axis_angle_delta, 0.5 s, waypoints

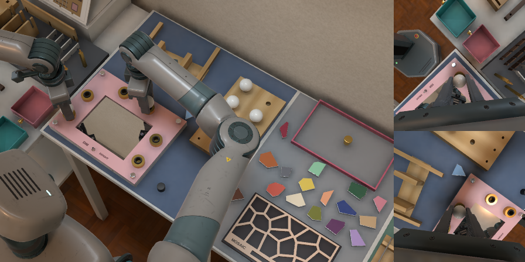R 584 135 843, 0 0 -100, -94 -35 0, 37. L 450 320 843, 0 -1 -100, 64 77 -1, 37. Base. Camera -43 -431 2226, 40 25 -88, 51 -86 -2

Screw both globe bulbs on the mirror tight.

right position: 0.1 -0.1 0.0; rotation: 0.00 0.01 -1.00 13.0; gripper: 3.2
left position: -0.1 -0.1 0.0; rotation: 0.00 0.01 -1.00 11.5; gripper: 3.3
base: 0.0 0.0 0.0
